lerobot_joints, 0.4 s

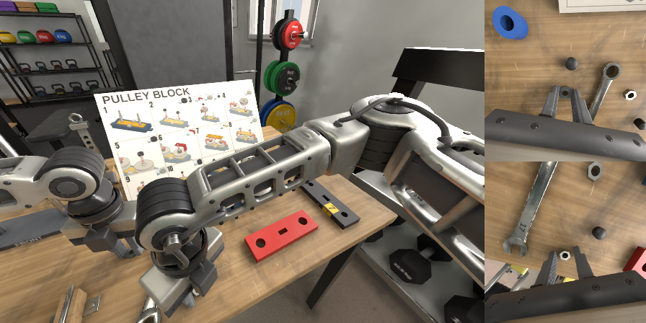R joints 96 -2 -98 111 -87 80 -122, 252 79 13, 0 0 -100, 82 -58 0, 30. L joints 89 67 -94 132 86 -86 75, 322 234 12, 0 0 -100, 17 -99 0, 23. Torso joints 230. Base. Head 0 36. Camera 128 0 379, 81 0 -58, -1 -100 0
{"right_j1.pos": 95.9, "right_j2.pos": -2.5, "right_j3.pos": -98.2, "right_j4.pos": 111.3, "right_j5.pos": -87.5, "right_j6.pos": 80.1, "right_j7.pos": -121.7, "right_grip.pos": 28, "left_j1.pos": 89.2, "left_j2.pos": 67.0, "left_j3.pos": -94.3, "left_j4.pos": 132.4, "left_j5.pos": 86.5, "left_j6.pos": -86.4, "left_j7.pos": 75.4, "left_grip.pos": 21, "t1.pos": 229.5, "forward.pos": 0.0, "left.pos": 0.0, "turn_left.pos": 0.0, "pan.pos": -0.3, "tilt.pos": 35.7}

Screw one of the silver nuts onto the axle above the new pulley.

{"right_j1.pos": 95.9, "right_j2.pos": -2.5, "right_j3.pos": -98.2, "right_j4.pos": 111.3, "right_j5.pos": -87.4, "right_j6.pos": 80.2, "right_j7.pos": -121.7, "right_grip.pos": 0, "left_j1.pos": 89.2, "left_j2.pos": 67.0, "left_j3.pos": -94.3, "left_j4.pos": 132.4, "left_j5.pos": 86.5, "left_j6.pos": -86.4, "left_j7.pos": 75.4, "left_grip.pos": 0, "t1.pos": 229.5, "forward.pos": -0.2, "left.pos": 0.0, "turn_left.pos": 0.0, "pan.pos": -0.2, "tilt.pos": 35.6}
